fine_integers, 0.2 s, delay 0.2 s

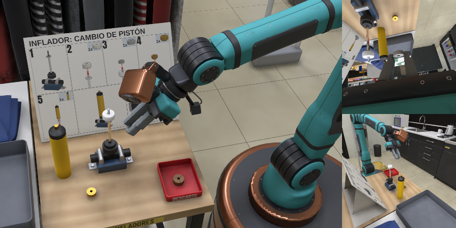R 609 211 1007, 67 20 -71, -29 96 0, 22. Camera 588 946 1742, -7 -73 -69, -100 3 6
60904,21121,100741,-3441,23437,1433,2188

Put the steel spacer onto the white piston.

66437,13873,102827,-2653,23424,1127,6
